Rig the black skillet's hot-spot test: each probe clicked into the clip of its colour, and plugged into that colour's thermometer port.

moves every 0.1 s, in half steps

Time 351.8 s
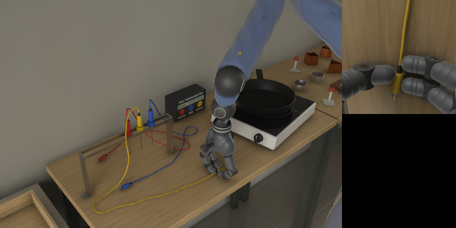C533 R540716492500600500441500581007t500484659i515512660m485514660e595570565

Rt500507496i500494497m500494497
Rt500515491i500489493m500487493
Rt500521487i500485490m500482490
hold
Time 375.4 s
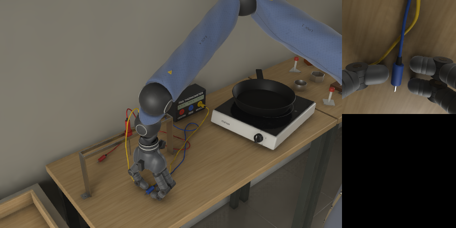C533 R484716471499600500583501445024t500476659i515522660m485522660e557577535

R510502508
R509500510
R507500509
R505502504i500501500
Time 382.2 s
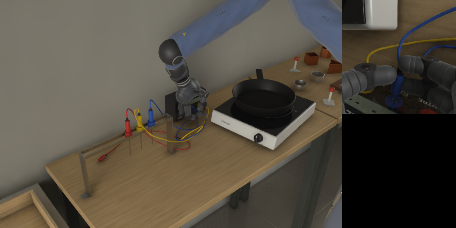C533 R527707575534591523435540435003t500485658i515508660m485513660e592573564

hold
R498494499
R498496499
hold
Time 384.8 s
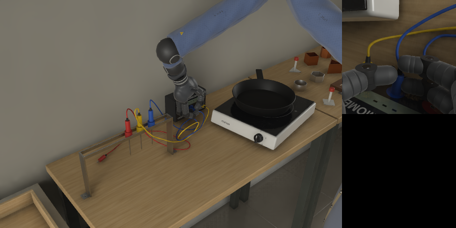C533 R525707577534591523435540435001t500486658i515507660m485513661e590573564

hold
Rt500517489i500486491m500484491
R501494492t500507495i500497496m500494495
Rt500494499i500510499m500505498
R500492494t500490501i500515500m500509499
Rt500489501i500515500m500510500
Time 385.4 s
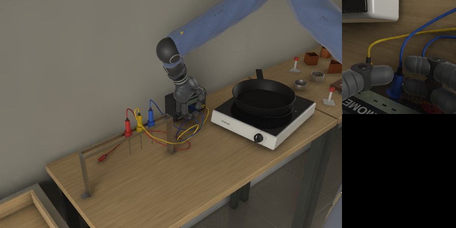C533 R525706577534591523435540435016t500480658i515518660m485519659e590573564

Rt500493502i500509501m500507501
Rt500498500i500503500m500502500
Ri500499500
R502496496t500501500
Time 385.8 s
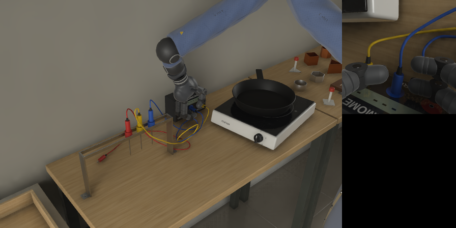C533 R525706577534591523435540435025t500476658i515523660m485523660e590573563

R498490495
R494482493
R491472490e487478478
R490464487500498500500e482460465
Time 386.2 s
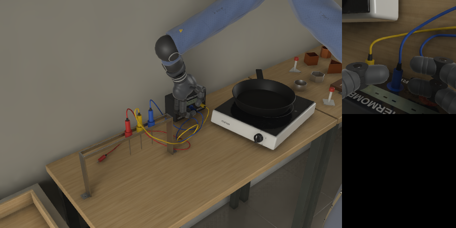C533 R524703576534591523435540435024t500476659i515522660m485523660e590570561

R482446480496492500500e486458464
R473430472492486499500e493460469
R464420466487476499500e495462470
R454414464485468500500e493460465
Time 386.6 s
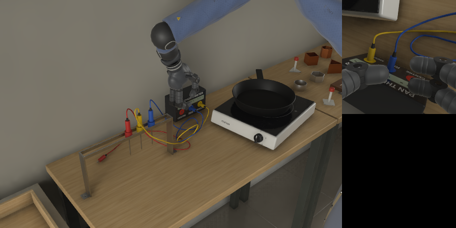C533 R518690571532592521443537426024t500476659i515522660m485523660e589559554

R446414463485466500500e484464459
R439416460485466500500e476468453
R429426456485466500500e466476452
R426434455485464500500e458482449
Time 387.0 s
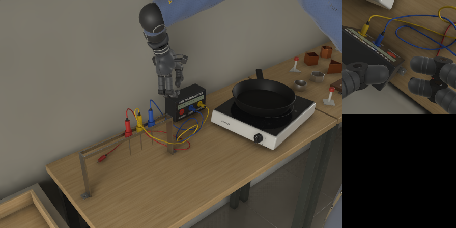C533 R503671561526595517467526409024t500476659i515522660m485523660e585551544

R421446451487464501500e453488446
R419456445487464501500
R416464440487464501500
R415472438488464504500
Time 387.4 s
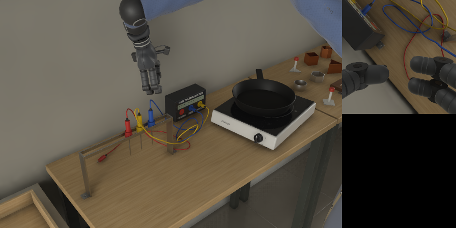C533 R485663549522597514494516401024t500476659i515522660m485523660e575548531

R413482437488464504500
R413490437488464504500e439516443
R414502435490464504500e441522444
R415510433490462504500e443530449
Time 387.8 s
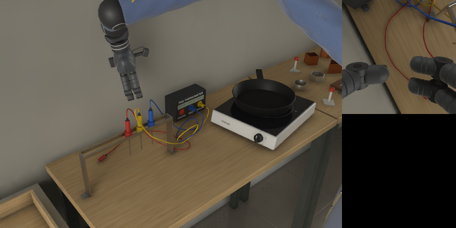C533 R466662535517598510521507402024t500476659i515522660m485523660e563551519

R418524436489462506500e443544464
R423536441491464507500e447550476
R431554446491464507500
R441568448491464507500
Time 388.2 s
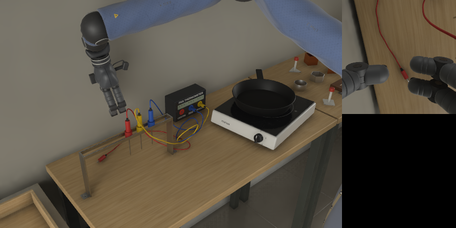C533 R449672523512599507547500412024t500476659i515522660m485523660e552560511

R452580454493462508500e463566511
R462588461493462508500e469576528
R473594472493464508500e476584544
R480592481493464508500e483580547
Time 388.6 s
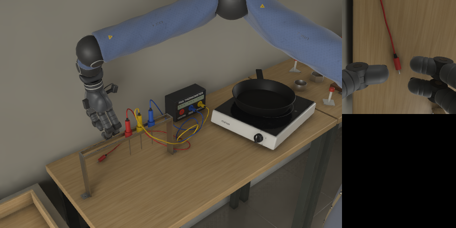C533 R441691515506600503570498428024t500476659i515522660m485523660e546573515

R487588488494462509500e492570546
R494578493494464509500e496566546
R500564496495472507500e499556539
R501550498498480506500
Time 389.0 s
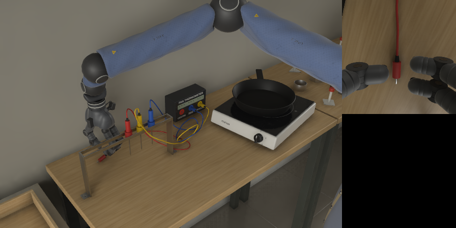C533 R440707514501600500585499447024t500476659i515522660m485523660e545586524

R501526498498488504500
hold
hold
hold
R501498498
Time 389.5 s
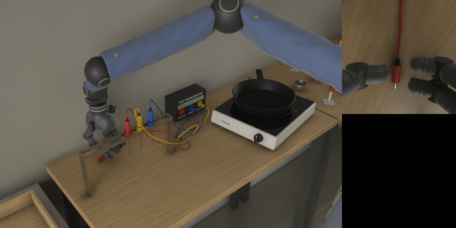C533 R440709514500600500587500450024t500476659i515522660m485523660e546588526

hold
R501498498
R501498498
hold
R501498498
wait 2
R499504497
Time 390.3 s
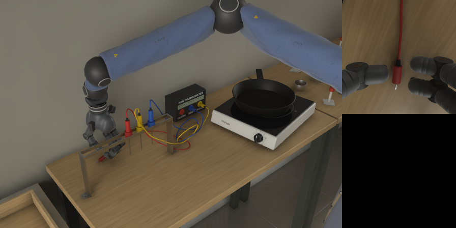C533 R439710514500600500587500450024t500476659i515522660m485523660e546588526

R499510497502500501500
R499518497
R499520497
R501522498
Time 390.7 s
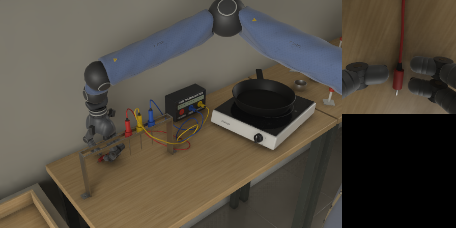C533 R439714514500600500587500450024t500476659i515522660m485523660e545590526

R501520498
R501512498
Rm500500501
Rt500504501i500496501m500496501
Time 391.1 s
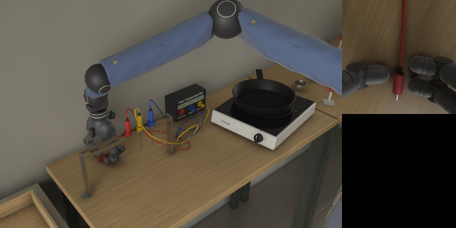C533 R439716515500600500587500450024t500476658i515522659m485522659e544592526

hold
Rt500504500i500496500m500496500
Rt500503500i500495500m500495500
Rt500503500
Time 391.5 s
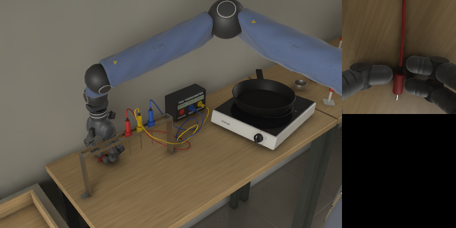C533 R439716515500600500587500450014t500481658i515517659m485517659e544592526

Ri500496501m500496501
Rt500503501i500496501m500496501
Rt500503501i500496501m500496501
Rt500498500i500495500m500501500
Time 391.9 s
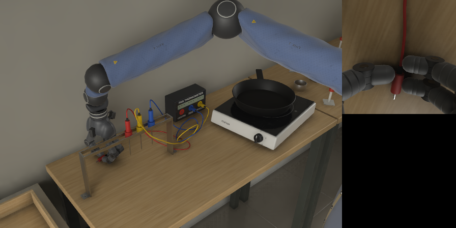C533 R439716514500600500587500450008t500483659i515513660m485514660e544592526

Ri500495500
Ri500495500
Ri500495501
Ri500496501
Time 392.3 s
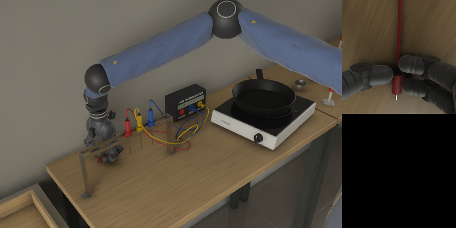C533 R439716514500600500587500450009t500481658i515508660m485515659e544592526

Ri500496501
Rt500505499i500498499m500498500
Rt500513494i500492495m500491496
Rt500519489i500487491m500485492
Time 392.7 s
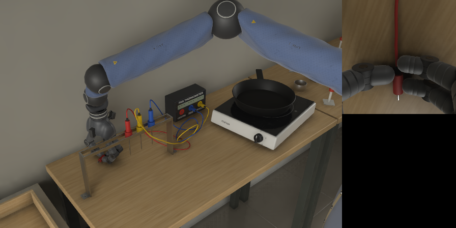C533 R439716514500600500587500450005t500484657i515507659m485514659e544592526

Rt500520488i500484491m500484492
Rm500484492
hold
Ri500484491
Rt500519489m500483492
hold
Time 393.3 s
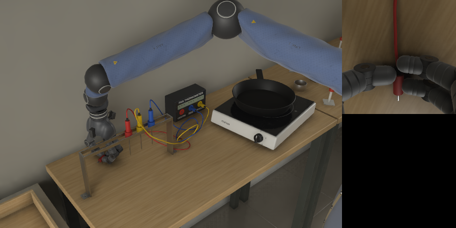C533 R439716514500600500587500450003t500485657i515506659m485514659e544592526

hold
R502494496
R502482496
R501464498501508498500t500518489
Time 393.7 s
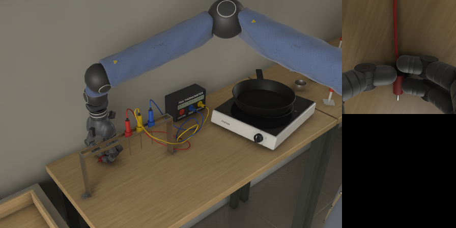C533 R439715514500600500587500450003t500486658i515506660m485514660e544591526

R504448500503516499500t500515491i500486492m500486492
R507438499503524497500t500514492i500487493m500487493
R508430501504532495500
R509422506507536494500t500515491m500486493
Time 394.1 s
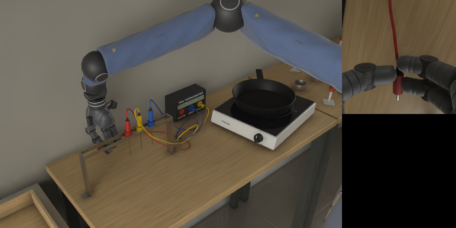C533 R440705515501600502579500439003t500485658i515506660m485514660e546585524

R514418508507536494500t500517489i500485491m500484492
R519416512507536494500t500519487i500483489m500483490e499466471
R525416519507534494500t500520487m500482490e503454467
R532418522507534494500e507448466
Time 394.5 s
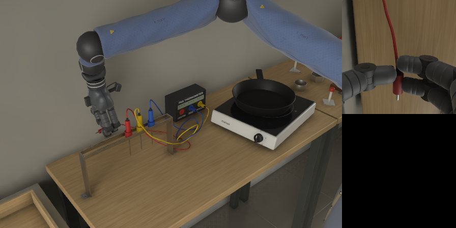C533 R444685519506600506557501418002t500485658i515506660m485514660e548576520

R536422528507536494500i500483489e512448470
R543428537509536495500e517450479
R553436545509534495500e524450488
R565450552509534495500e534452501
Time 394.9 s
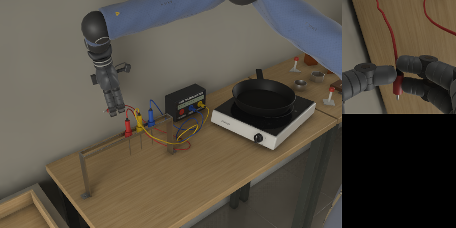C533 R453670527511599509534505406002t500485658i515506660m485514660e554562518

R572460557510536497500e539462520
R580470558510536497500e542474534
R585480561510534496500e544470529
R586492559510534496500e544474531
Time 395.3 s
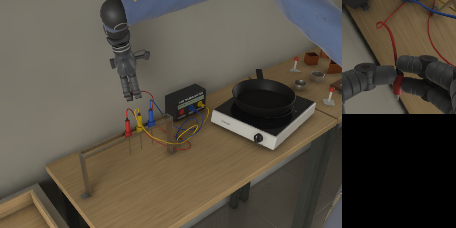C533 R470664541515598512508511401002t500485658i515506660m485514660e566553525

R587498557510534497500e545486542
R590510556510534497500e548498552
R590516554512534498500
R591524548512534496500
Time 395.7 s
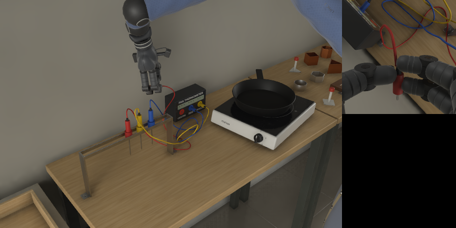C533 R489666554519597515482519403002t500485658i515506660m485514660e579549537

R591534541512534496500
R587544531513534499500
R582552522513534499500e535522547
R573560510513534499500e523526539
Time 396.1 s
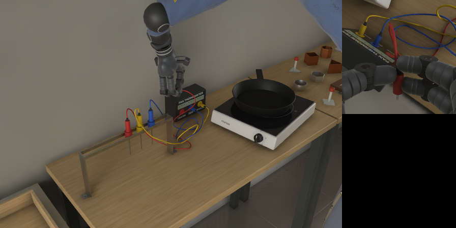C533 R508675562524595519459527413002t500485658i515506660m485514660e590552548

R563564500513534499500e513532538
R551568492514532502500e502540533
R541572491514532502500e489544526
R526570493514534502500
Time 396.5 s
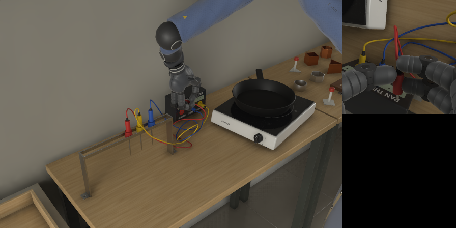C533 R520691562529593522439535429002t500485658i515506660m485514660e592559555

R512564498514532502500
R502556501513526501500
R497544503508518501500
R497524501504510500500t500519488i500484490m500483490
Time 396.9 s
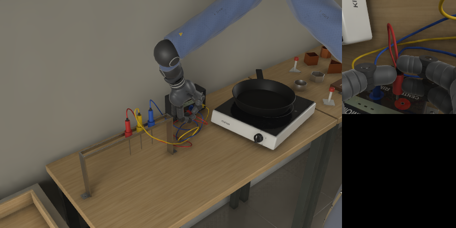C533 R521704563532592524426540446002t500485658i515506660m485514660e586568558

R501506498502502501500t500516490i500486492m500485492
R500496496t500515492i500487493m500487493
hold
Rt500515491m500486493
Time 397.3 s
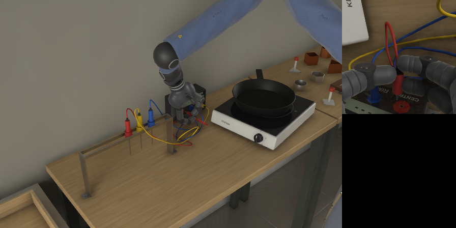C533 R521705563532591524425540447003t500485659i515506661m485514661e585569558

hold
R498496499499500497500
R492496503495500496500
R487498505493500495500
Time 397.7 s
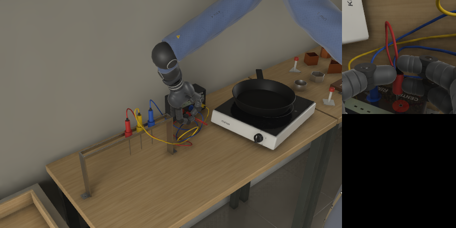C533 R520704563534591523426541447003t500485659i515506661m485514661e584570557

R488502508493500495500
R490504509495500496500
R495506507e483510493
R498506506e489508495
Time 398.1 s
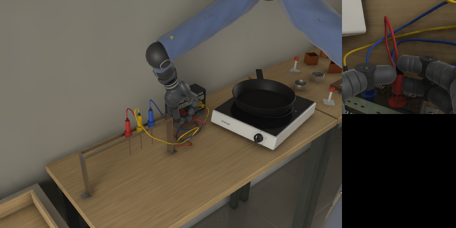C533 R518706565537591519427541445003t500485659i515506661m485514661e581572556

R498504506
R498504506
R498500504
R497496501
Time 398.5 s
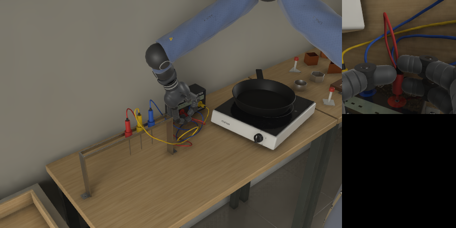C533 R517707567536591519427541445003t500485659i515507661m485514661e580573556

R497496501t500517489i500485490m500484491
R497496501t500519488i500483489m500483490
Rt500516490i500485491m500485492
Rt500517489i500485490m500484491
